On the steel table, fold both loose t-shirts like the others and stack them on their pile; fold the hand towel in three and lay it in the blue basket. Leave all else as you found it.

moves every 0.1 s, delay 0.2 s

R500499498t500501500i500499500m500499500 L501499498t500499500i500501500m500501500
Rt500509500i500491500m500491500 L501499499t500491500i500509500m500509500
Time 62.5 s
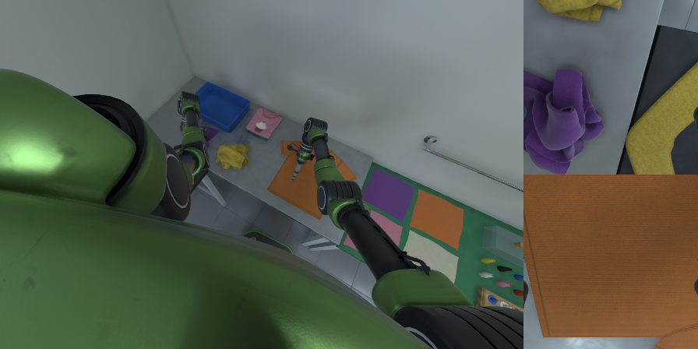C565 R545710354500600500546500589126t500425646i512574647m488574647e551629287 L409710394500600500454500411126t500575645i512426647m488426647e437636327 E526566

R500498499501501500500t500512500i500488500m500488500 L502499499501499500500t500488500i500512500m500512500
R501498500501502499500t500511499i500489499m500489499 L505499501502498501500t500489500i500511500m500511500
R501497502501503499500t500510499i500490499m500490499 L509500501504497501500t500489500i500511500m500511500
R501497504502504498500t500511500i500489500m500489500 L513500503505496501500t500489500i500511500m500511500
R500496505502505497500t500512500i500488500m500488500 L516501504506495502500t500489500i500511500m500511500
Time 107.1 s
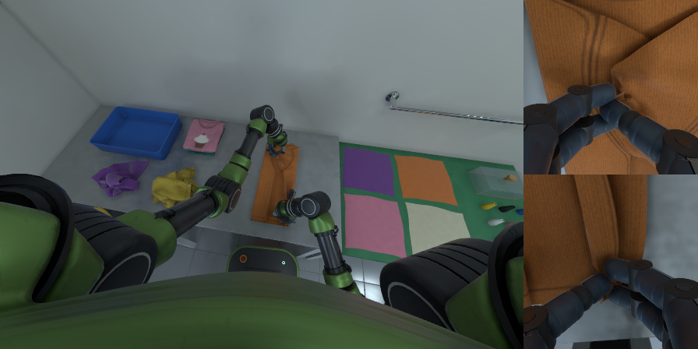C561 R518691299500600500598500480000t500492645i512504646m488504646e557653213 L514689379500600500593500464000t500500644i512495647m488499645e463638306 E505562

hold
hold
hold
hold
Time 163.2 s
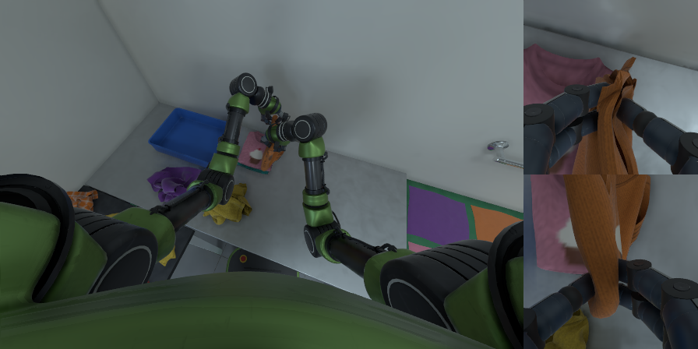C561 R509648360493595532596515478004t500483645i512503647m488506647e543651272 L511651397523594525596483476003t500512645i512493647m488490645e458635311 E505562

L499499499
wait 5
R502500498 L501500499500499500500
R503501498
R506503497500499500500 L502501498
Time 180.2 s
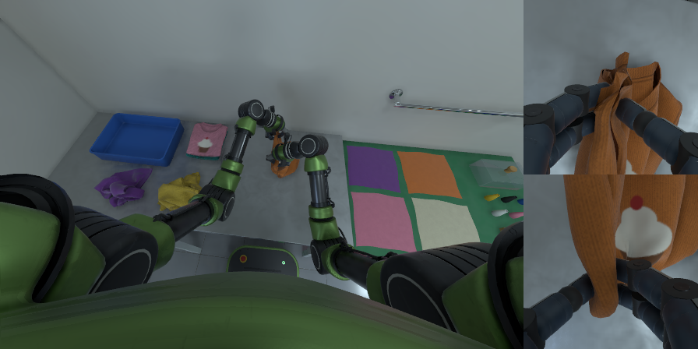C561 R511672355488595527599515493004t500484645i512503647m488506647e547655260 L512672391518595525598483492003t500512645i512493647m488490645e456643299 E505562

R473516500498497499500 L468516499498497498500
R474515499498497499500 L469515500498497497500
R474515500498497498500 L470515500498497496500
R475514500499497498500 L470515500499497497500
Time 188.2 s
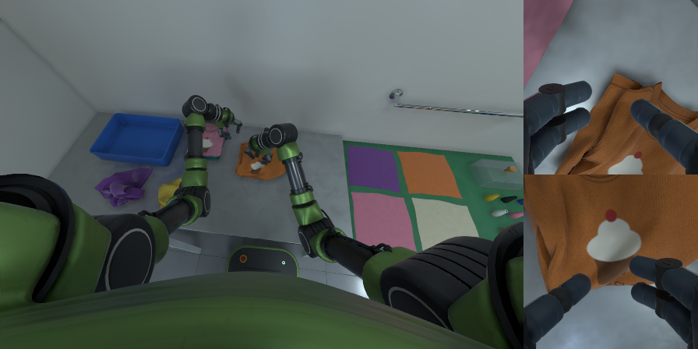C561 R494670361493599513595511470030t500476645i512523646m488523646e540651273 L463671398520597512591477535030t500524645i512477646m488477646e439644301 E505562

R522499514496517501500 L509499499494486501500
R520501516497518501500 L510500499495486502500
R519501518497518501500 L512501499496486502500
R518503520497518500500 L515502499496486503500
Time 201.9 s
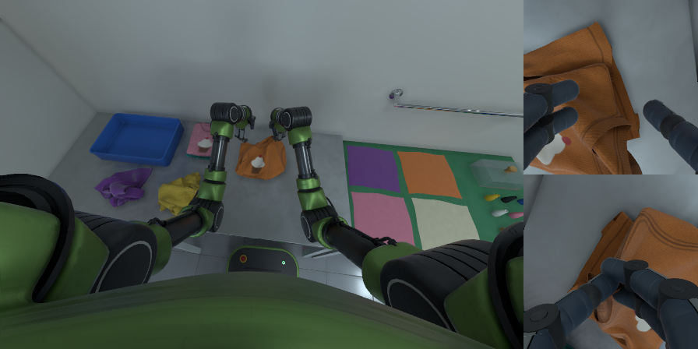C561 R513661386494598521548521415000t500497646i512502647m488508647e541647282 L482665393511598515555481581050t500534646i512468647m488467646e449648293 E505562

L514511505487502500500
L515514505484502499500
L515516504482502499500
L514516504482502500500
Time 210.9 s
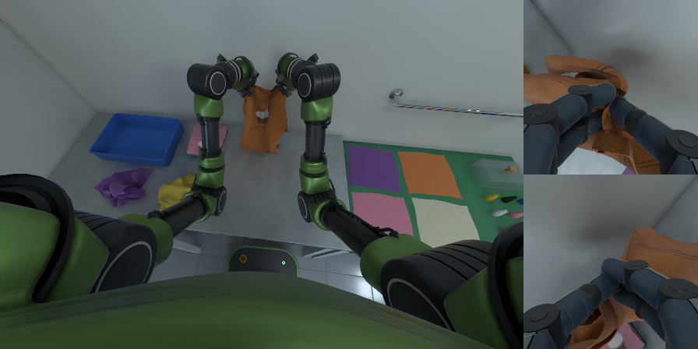C561 R516602392495577563555555438000t500498646i512502647m488508647e539638296 L487606396521577560569445546000t500506647i512495648m488493647e452642303 E505562

R502467510509498498500 L502467511509501500500
R501467511509498498500 L502468511509501500500
R501469511508499498500 L502470510509501500500
R501472510507499499500 L502473510508501500500
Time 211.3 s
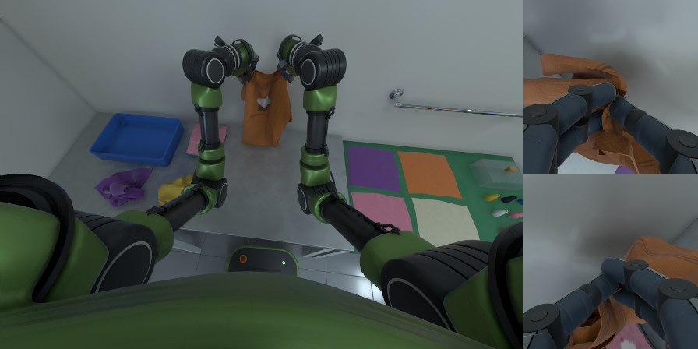C561 R517589397495569572558560446000t500498646i512502647m488508647e538633302 L488593401522570568570440539000t500506647i512495648m488493647e453637310 E505562

R501476509506499499500 L502477509507501500500
R501479507506499499500 L501480508506501500500
R501483506505500499500 L501484506505501500500
R501486504504500499500 L501487504504501500500
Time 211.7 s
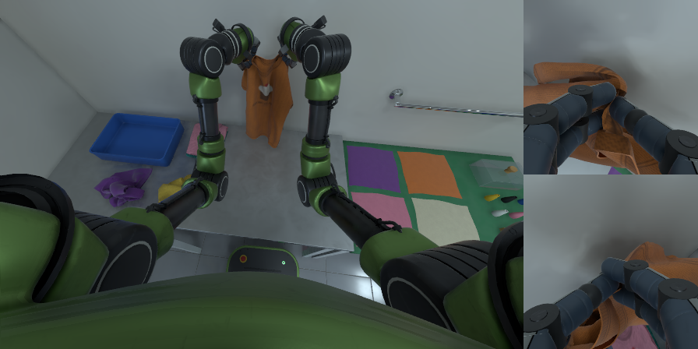C561 R517580401496564577560563451000t500498646i512502647m488508647e538630306 L489585404523564573570437533000t500506647i512495648m488494647e454633313 E505562

R501491503 L501491503
R500493502502500500500 L500494501502500500500
L500496500
hold
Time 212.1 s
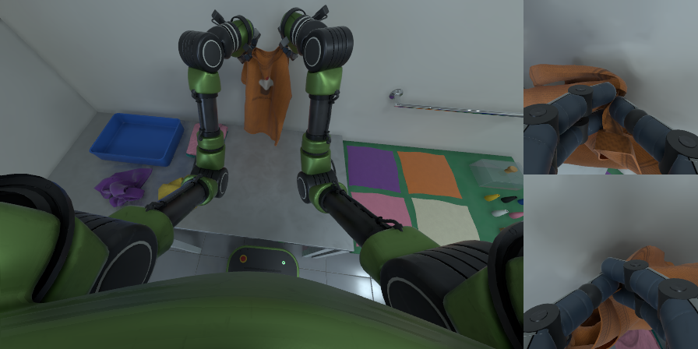C561 R517577403496561579561564453000t500498646i512502647m488508647e538628307 L489581406524561575570436530000t500506647i512495648m488494647e454632315 E505562

hold
hold
hold
hold
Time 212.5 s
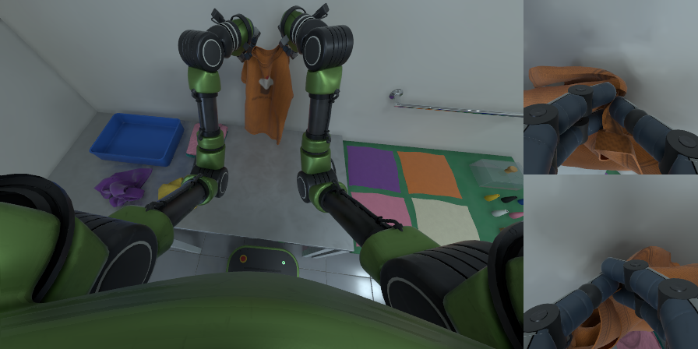C561 R517576403496561579560565453000t500498646i512502647m488508647e538628307 L489581406524561576570436530000t500506647i512495648m488494647e454632315 E505562

hold
hold
hold
hold
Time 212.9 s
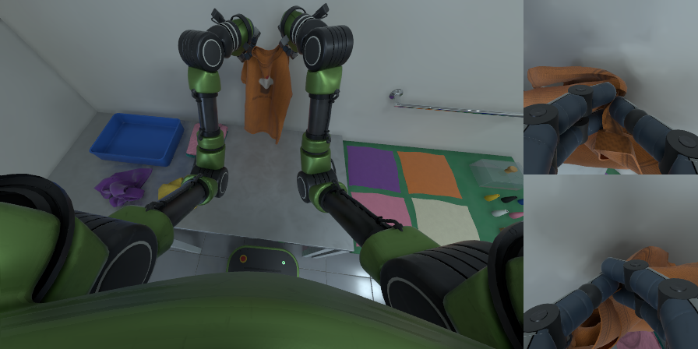C561 R517576403496561579560565453000t500498646i512502647m488508647e538628307 L489581406524561576570436530000t500506647i512495648m488494647e454632315 E505562

hold
hold
hold
hold
hold
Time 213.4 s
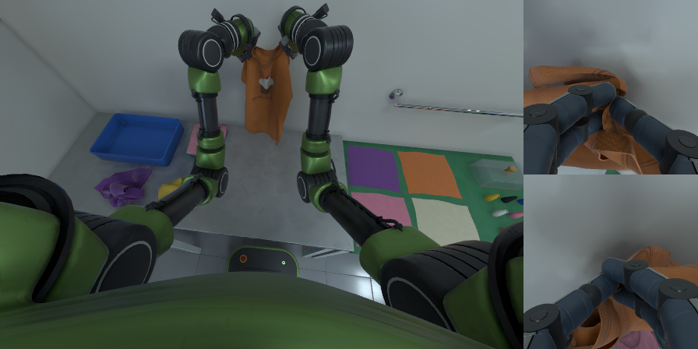C561 R517576403496561579560565453000t500498646i512502647m488508647e538628307 L489581406524561576570436530000t500506647i512495648m488494647e454632315 E505562

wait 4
R503499499 L503499500
R507499501 L507499501
R514499503 L514500503
R520500505 L520500505
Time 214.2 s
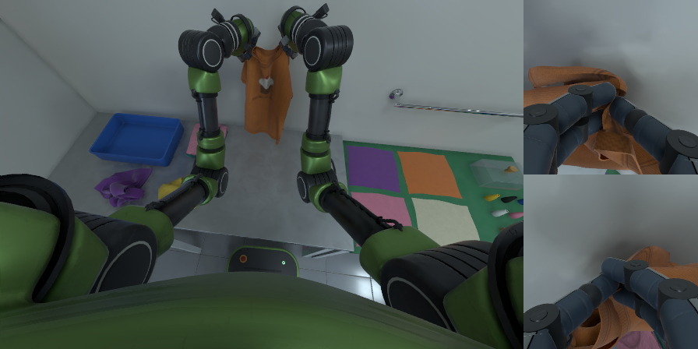C561 R517576403496561579560565453000t500498646i512502647m488508647e538628307 L489581406524561576570436530000t500506647i512495648m488494647e454632315 E505562

R527501506 L527501507
R533502507 L532501507
R536503507 L536504507
R538505507 L538505506
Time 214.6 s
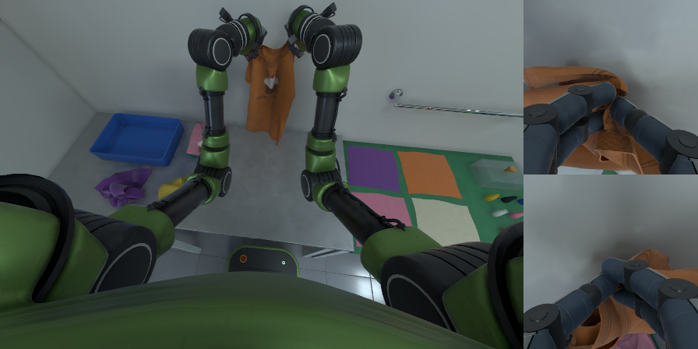C561 R525577405496561579561564453000t500498646i512502647m488508647e543628308 L496581409524561576570436530000t500506647i512495648m488494647e459630315 E505562

R535507505 L536507504
R531509503 L531508502
R523510501 L523510500
R516511499 L515511499
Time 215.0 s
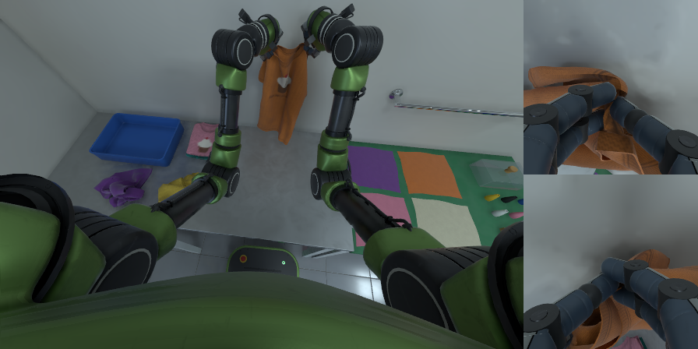C561 R537579407496561579560565453000t500498646i512502647m488508647e550629308 L509584411524561576571436530000t500506647i512495648m488494647e465629314 E505562

R506513496498500500500 L506513496498500500500
R499515492496500500500 L498515493496500501500
R491518486494500500500 L491518486494500501500
R486521480492500500500 L486522480493500501500
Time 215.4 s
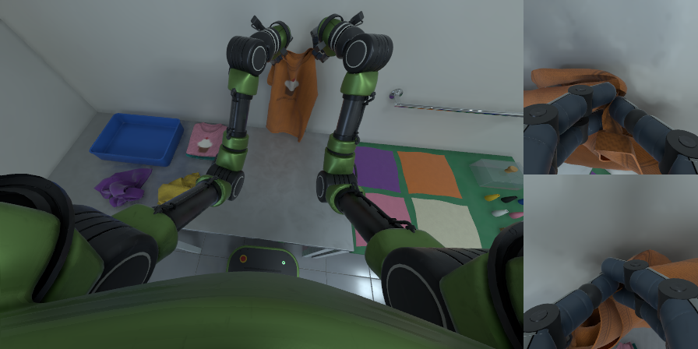C561 R542583407496562579560564453000t500498646i512502647m488508647e552631305 L514588411523562575571436531000t500506647i512495648m488494647e466631312 E505562

R482524473492500501500 L482524473492500500500
R480525470492500501500 L480526470492500501500
R479527468492500501500 L479526469492500501500
R479527469492500501500 L480526469492500501500
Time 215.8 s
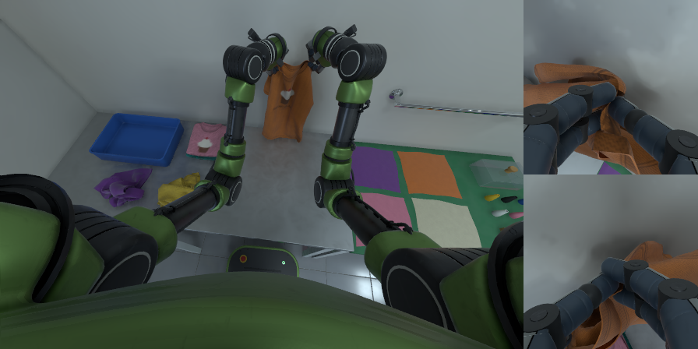C561 R538590402496567574560561448000t500498646i512502647m488508647e551634302 L510595405523567570571439535000t500506647i512495648m488494647e464634309 E505562

R480525470491500501500 L481525470491500501500
R481524472491500501500 L481524471490500501500
R481523472490500501500 L481524471490500501500
R481524472490500501500 L481524471490500501500
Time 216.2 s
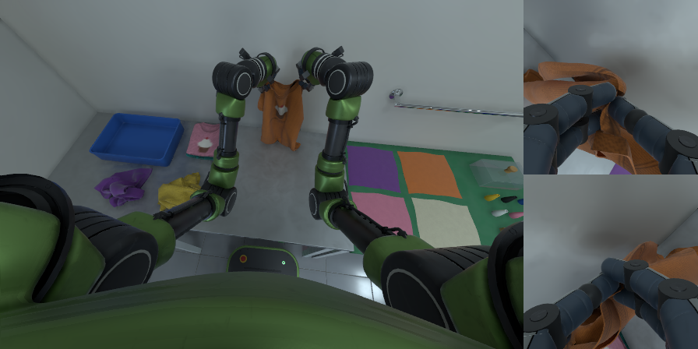C561 R531599391495574567559557443000t500498646i512502647m488508647e547639296 L503604395522574564572444540000t500506647i512495648m488493647e459641302 E505562

R481523470490500501500 L481524471490500501500
R481523470490500501500 L481524470490500501500
R482524470490500501500 L482524470490500501500
R483525470490499501500 L483524470490500501500
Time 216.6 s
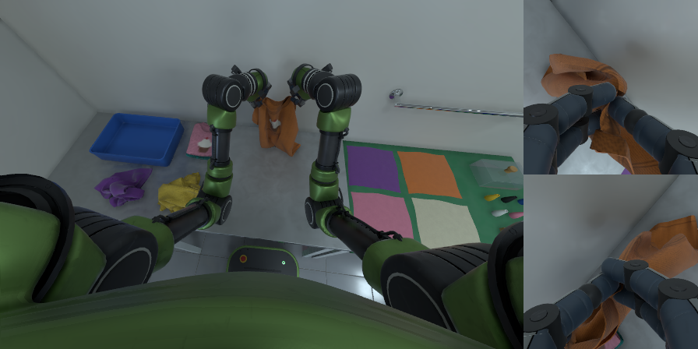C561 R524609381493582557558550436000t500498646i512502647m488508647e543644289 L496614384521582554573450547000t500506647i512495647m488493647e454646295 E505562

R485525469490500501500 L484525470490500502500
R485526469490500501500 L486525470490501502500
R487527469491500500500 L487526469491501502500
R487529468491499500500 L487527470491501502500
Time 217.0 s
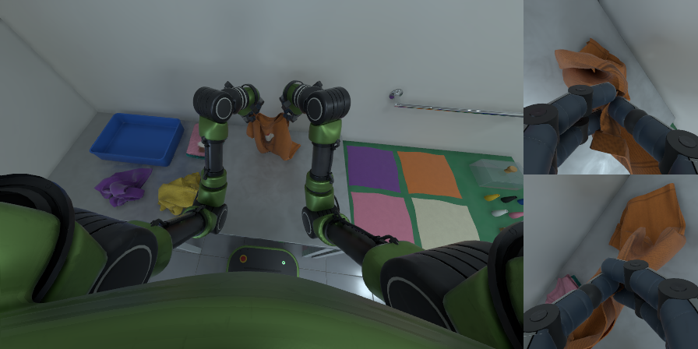C561 R519617372492587549558544431000t500498646i512502647m488508647e542646284 L490621375520587545573456552000t500506647i512495647m488493647e451649290 E505562

R488530468491499500500 L487528469491501502500
R488531467491499500500 L488528470491501502500
R489532468491499500500 L489528470492501502500
R489533467491499500500 L490529470492500502500
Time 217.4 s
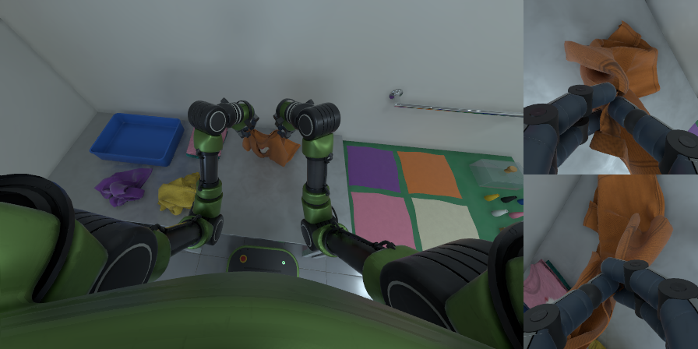C561 R513628360491592538558535427000t500498646i512502647m488508647e541651273 L485632364518592534575465556000t500506647i512495647m488494647e447653279 E505562

R491533468491499500500 L491529470491500502500
R492533467491499500500 L492529470491501502500
R494533468491499500500 L493529470491501502500
R495533468492499500500 L495529470492501502500
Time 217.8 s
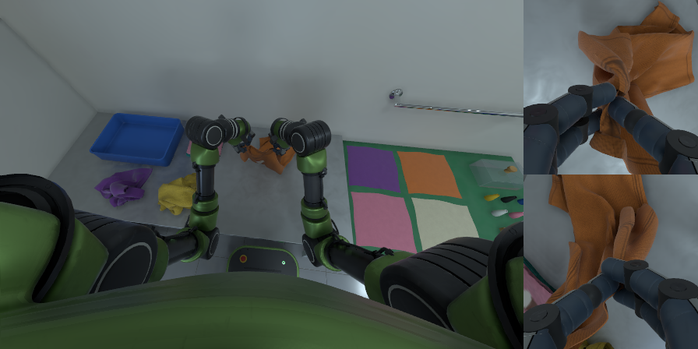C561 R509639349491596528559528424000t500498646i512502647m488508647e543654263 L481642354516596525576472559000t500506647i512495647m488494647e444656269 E505562

R497532468493499500500 L497528471493501502500
R498532468494499500500 L498528471494501501500
R499531468495499500500 L499528471495501501500
R499532467495499500500 L499529471495501501500
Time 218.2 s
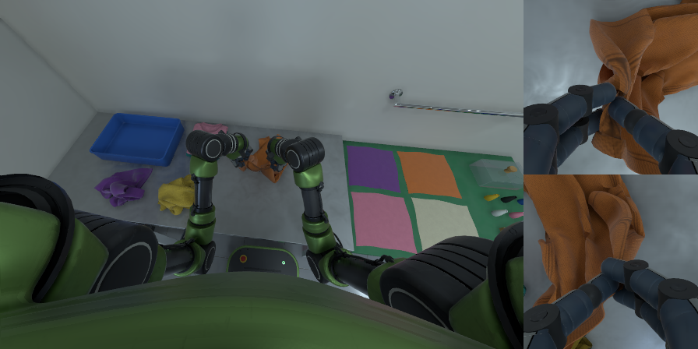C561 R507651338491598519560521422000t500498646i512502647m488508647e546656251 L479653344514598516577479560000t500506647i512495647m488494647e442657258 E505562

R499532468496499500500 L499529471496501501500
R499532468496498500500 L499529471496501501500
R499531469496498500500 L499529472496501501500
R499530470496499500500 L500528473496501501500
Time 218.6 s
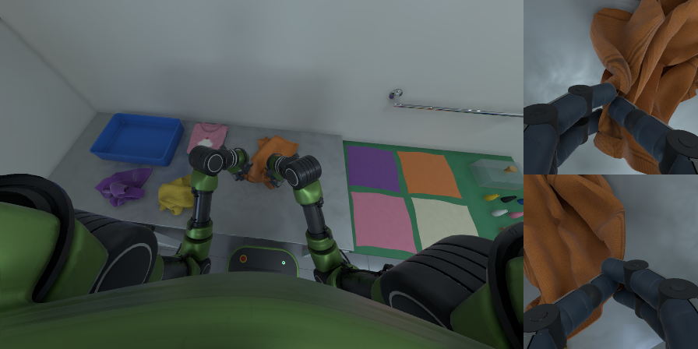C561 R507662328491599513561516422000t500498646i512502647m488508647e551657238 L478663334513599510578483560000t500506647i512495647m488494647e439657246 E505562

R499530471496499500500 L500528474496501501500
R499529473496499500500 L499527475496502501500
R500528474497499500500 L499526476
R500526475498498500500 L500525477498502501500
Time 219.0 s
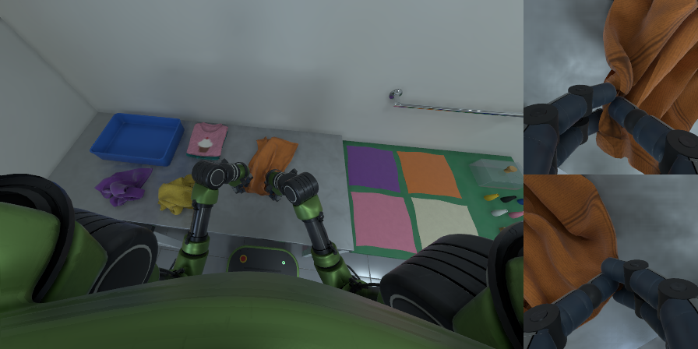C561 R506673318490599508562513422000t500498646i512502647m488508647e557656228 L478673326512599506579487560000t500506647i512495647m488494647e435655236 E505562

R500525477 L500525478
R500524479499498500500 L500524480499502500500
R501521482 L500521483
R501518485 L501518485
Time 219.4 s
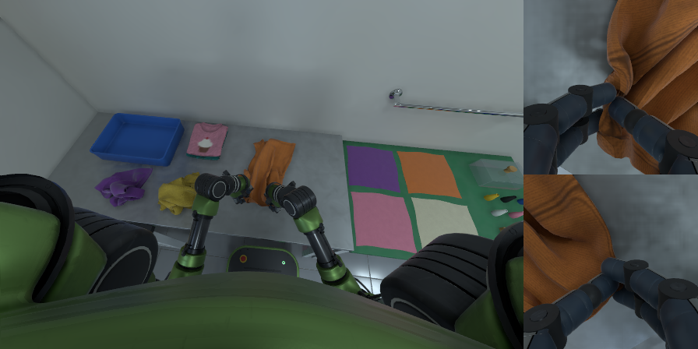C561 R506681311490599506563511423000t500498646i512502647m488508647e561654222 L478680319511599503581490558000t500506647i512495647m488494647e432653229 E505562

R501514488500499500500 L501514488500501500500
R501512491 L500512490i500513494
R501508493 L500508494
R500505496 L500505496
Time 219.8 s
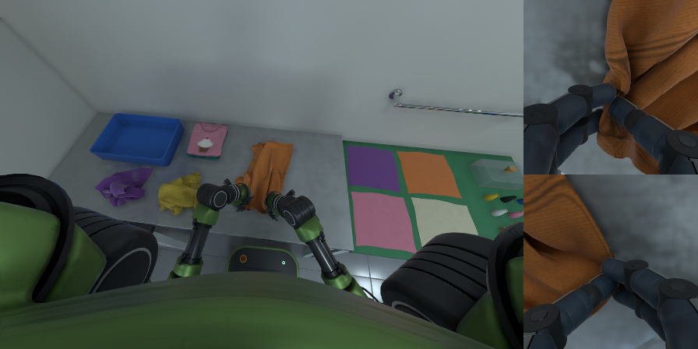C561 R506687305490599505564510424000t500498646i512502647m488508647e565653216 L478687314511599502581490557000t500506647i512495647m488494647e430651223 E505562

R500502497
L500501499
R500500499
hold
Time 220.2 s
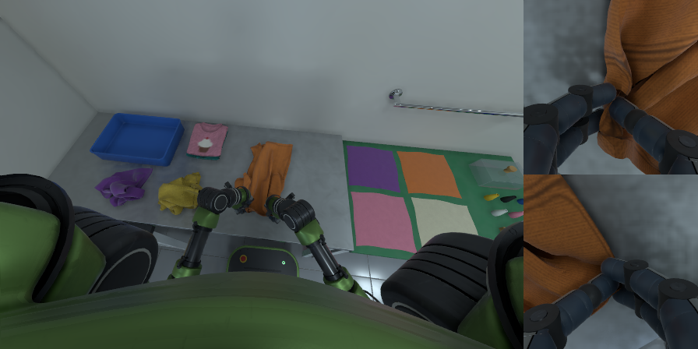C561 R506690304490599505564510424000t500498646i512502647m488508647e566652215 L478689312511599502582490557000t500506647i512495647m488494647e429650221 E505562

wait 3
R499500500 L500500500
hold
hold
R500500500 L500500500
hold
hold
Rt500511494i500492496m500490496 Lt500486493i500510495m500509496
Rt500497497i500504498m500501498 Lt500500497i500498498m500498498
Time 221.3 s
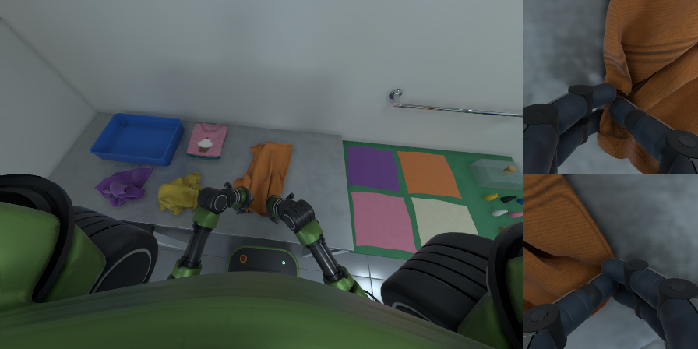C561 R506690304490599505564510424000t500497646i512502647m488508647e566652215 L478690312511599502582490557000t500506647i512495647m488493647e429650221 E505562

Rt500482500i500517500m500513500 Lt500515499i500487499m500486499
Rt500477500i500522500m500515500 Lt500520500i500481500m500482500
Rt500480501m500516501 Lt500519500i500482500m500484500
Rt500490500m500509500 Lt500509500i500489500m500492500
Rt500497500m500504500 Li500496500m500497500
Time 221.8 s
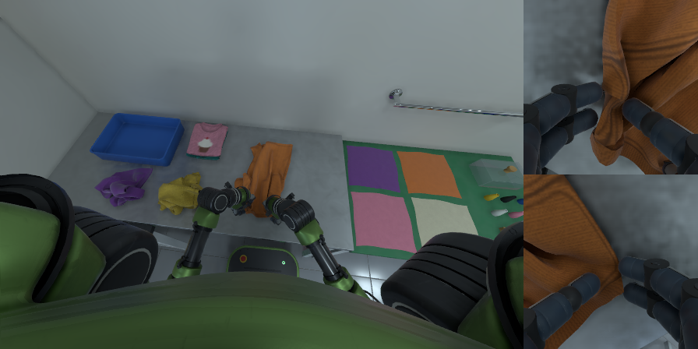C561 R506690304490599505564510424027t500477646i512521647m488521647e566652215 L478690312511599502582490557028t500524646i512479647m488478646e429650221 E505562

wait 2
R500500499
R500500498 L500500499
R500500497 L499500498
R500499497 L499500497
R500499496 L499499496
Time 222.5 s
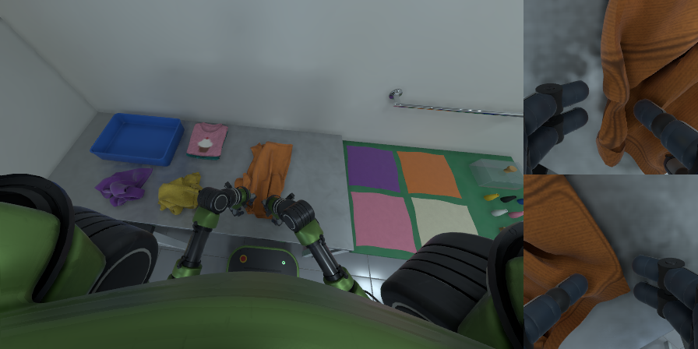C561 R506690303490599505564510424034t500473646i512525647m488525647e567652215 L478690312511599502582490557034t500527646i512475647m488475646e429650221 E505562

R501500496 L499499495
R501500496 L498500495
R501500496 L498500494
R501500496 L497500494
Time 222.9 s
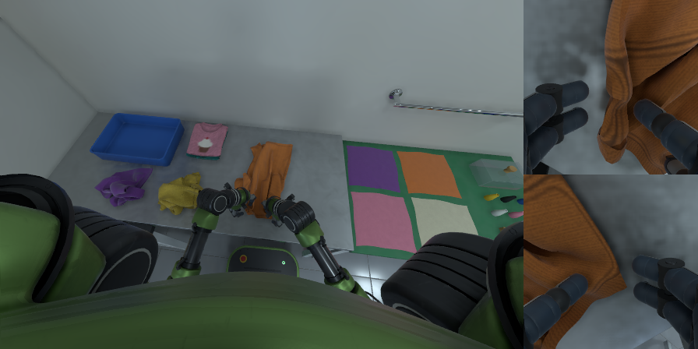C561 R506690302490599505564510424034t500473646i512525647m488525647e567651214 L478690311511599502582490557034t500527646i512475647m488475646e428650220 E505562

R501500495 L497500492
R502500494 L497501490
R503500492 L496501488
R503500492 L496502487
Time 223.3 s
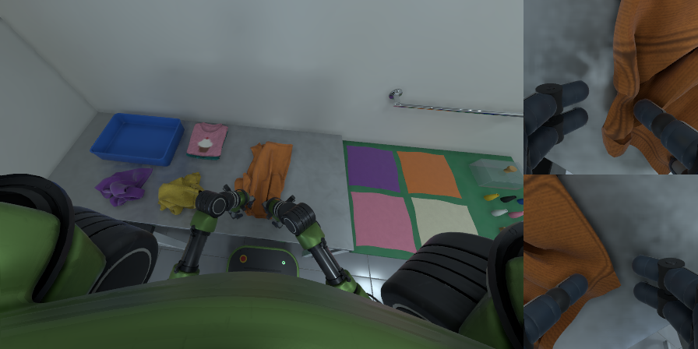C561 R506690301490599505564510424034t500473646i512525647m488525647e568651213 L477690309511599502582490557034t500527646i512475647m488475646e428649217 E505562

R503499493 L495502488
R504499495 L495502491
R505497497 L495498494
R506493498 L495491498
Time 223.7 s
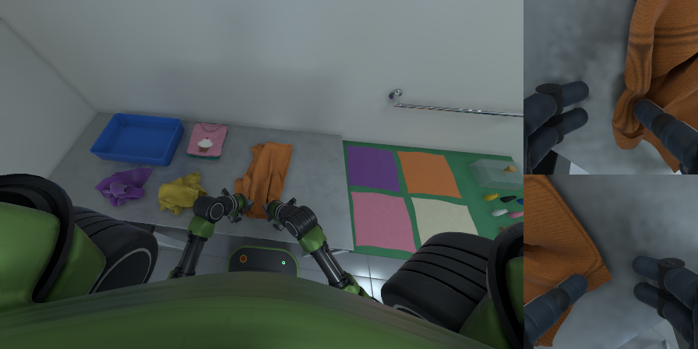C561 R507690298490599505564510424034t500473646i512525647m488525647e570650211 L475690305511599502582490557034t500527646i512475647m488475646e426646212 E505562

R507486500 L495483500
R508480501 L495475502
R509477502 L496472503
R509476503 L496472504
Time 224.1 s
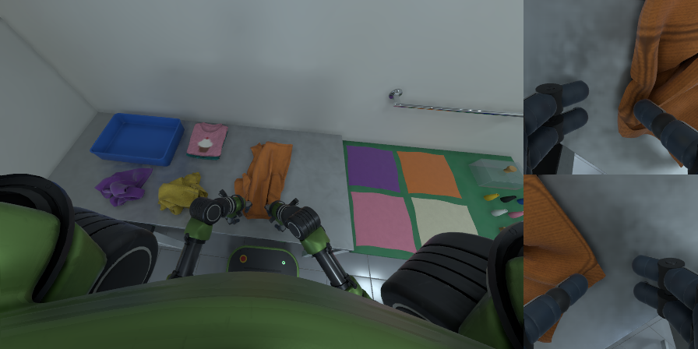C561 R509687298490599505564510424034t500473646i512525647m488525647e570649209 L473687304511599502582489557034t500527646i512475647m488475646e427646211 E505562

R509479505499498500500 L497476506500502501500
R509484507499496499500 L498483509500505501500
R509488513499493499500 L499488514500507501500
R509490521500492498500 L499491521500509501500
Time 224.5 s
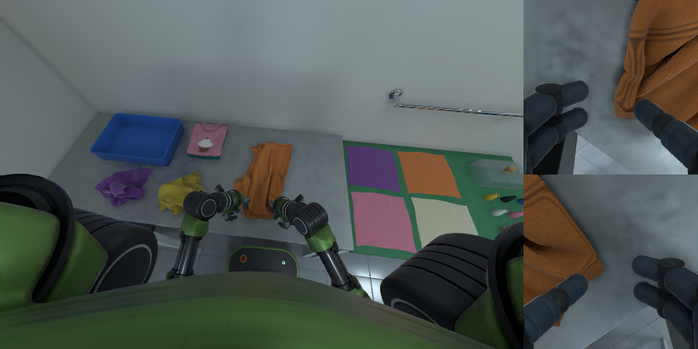C561 R513679299490599505565510425034t500473646i512525647m488525647e566650210 L472678306511599502582490556034t500527646i512475647m488475646e430648215 E505562

R510491529500491499500 L499493529500510502500
R510492537500491498500 L500494537499510502500
R511492543500490499500 L501494543500510502500
R511493549500490498500 L501494547500510501500
